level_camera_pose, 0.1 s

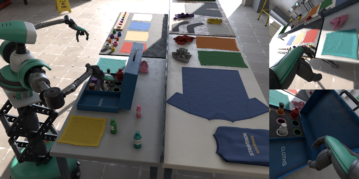R -185 1019 1445, 0 100 0, 77 0 64, 48, tips 15 16 124, 24 78 125, 6 78 125, -10 41 66, -22 39 59. L -459 962 2101, 0 100 0, -86 0 -52, 66, tips 15 -6 125, 23 -88 126, 6 -87 126, -10 -40 66, -22 -39 59. Base. Camera 2002, 0 58 81, 100 0 0
R454755611500600500577500564048t500500500i500500500m500500500r500500500l500500500 L385740775500600500414500448066t500500500i500500500m500500500r500500500l500500500 B500500500

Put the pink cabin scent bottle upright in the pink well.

R454755599500600499576501565048l500500499 L385740775500600500414500448067
